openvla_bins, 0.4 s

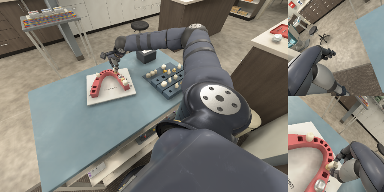R -182 -175 745, 0 62 79, -68 -58 46, 6, tips 15 33 124, 16 63 125, 6 45 63, -10 42 56, -22 42 51. L -470 165 196, 0 62 79, 78 49 -38, 96, tips 15 12 123, 21 -106 124, 4 -106 125, -13 -107 122, -28 -104 102. Base. Head -52 52. Camera 566, 0 -62 -79

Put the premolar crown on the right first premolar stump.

128 132 133 128 128 128 0 128 128 128 128 128 128 128 128 128 128 128 128 128 128 128 128 128 128 128 128 128 255 128 128 128 128 128 128 128 128 128 128 128 128 128 128 128 128 128 128 128 128
